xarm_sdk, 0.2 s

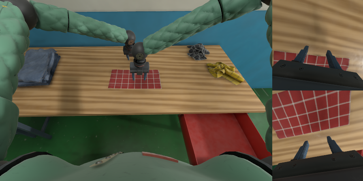R 639 -21 920, 0 0 -100, 1 -100 0, 62. L 880 25 887, 23 -10 -97, -6 -99 9, 61. Base. Head 0 54. Camera 140 0 1493, 57 0 -82, 0 -100 0
right.set_servo_cartesian([638.7, -20.5, 920.3, 180.0, 0.1, 0.7])
right.set_gripper_position(481)
left.set_servo_cartesian([879.5, 24.8, 886.6, 174.7, -13.8, -2.5])
left.set_gripper_position(472)
base.move(0.0, 0.0, 0.0)
head.move(0.0, 54.4)

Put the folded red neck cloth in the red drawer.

right.set_servo_cartesian([638.2, -20.6, 919.4, 179.9, 0.1, 0.7])
left.set_servo_cartesian([857.0, 18.1, 888.3, 177.0, -7.2, -1.9])
head.move(0.0, 54.2)
